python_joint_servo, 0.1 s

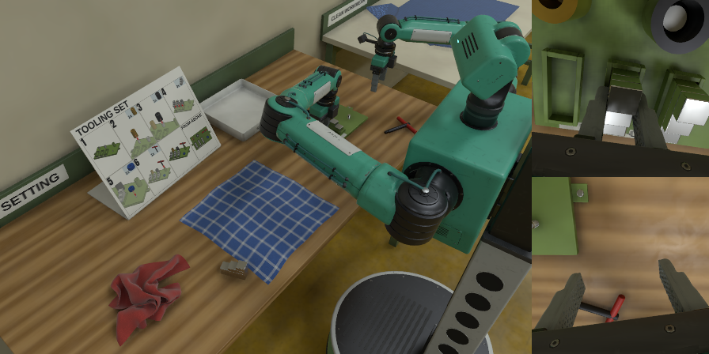R joints 88 80 -83 116 91 -94 29, 473 -445 119, 0 0 -100, 11 -99 1, 77. L joints 95 -7 -104 76 99 -76 78, 538 -177 38, 0 0 -100, -7 -100 0, 25. Torso joints 562. Base. Camera -62 946 1023, 43 -58 -69, -80 -60 -1
right.servo_j([1.533, 1.401, -1.453, 2.025, 1.591, -1.645, 0.509])
right.gripper.move(0.077)
left.servo_j([1.657, -0.128, -1.824, 1.325, 1.721, -1.335, 1.357])
left.gripper.move(0.025)
torso.move(0.562)
base.move(0.000, 0.000, 0.000)

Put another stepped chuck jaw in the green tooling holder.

left.servo_j([1.657, -0.127, -1.829, 1.335, 1.710, -1.327, 1.367])
left.gripper.move(0.042)
